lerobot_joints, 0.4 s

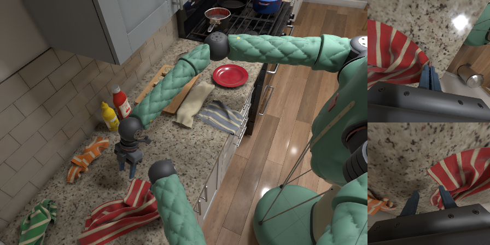R joints 92 -1 -101 69 -84 55 -2, 855 341 514, 13 40 -91, -95 31 0, 50. L joints 94 71 -103 121 86 -81 -37, 639 396 507, 0 -1 -100, -100 -6 0, 2. Torso joints 716. Base. Camera 411 681 1366, 27 -58 -76, -94 -33 -8
{"right_j1.pos": 91.5, "right_j2.pos": -1.0, "right_j3.pos": -101.1, "right_j4.pos": 69.4, "right_j5.pos": -84.2, "right_j6.pos": 54.7, "right_j7.pos": -2.3, "right_grip.pos": 46, "left_j1.pos": 94.4, "left_j2.pos": 71.2, "left_j3.pos": -102.8, "left_j4.pos": 120.7, "left_j5.pos": 86.4, "left_j6.pos": -81.5, "left_j7.pos": -37.1, "left_grip.pos": 2, "t1.pos": 716.0, "forward.pos": 0.0, "left.pos": 0.0, "turn_left.pos": 0.0}

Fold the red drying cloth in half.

{"right_j1.pos": 90.9, "right_j2.pos": -1.0, "right_j3.pos": -100.9, "right_j4.pos": 70.1, "right_j5.pos": -82.0, "right_j6.pos": 59.0, "right_j7.pos": -11.9, "right_grip.pos": 46, "left_j1.pos": 94.4, "left_j2.pos": 71.2, "left_j3.pos": -102.8, "left_j4.pos": 120.7, "left_j5.pos": 86.5, "left_j6.pos": -81.5, "left_j7.pos": -36.7, "left_grip.pos": 0, "t1.pos": 716.0, "forward.pos": 0.0, "left.pos": 0.0, "turn_left.pos": 0.0}
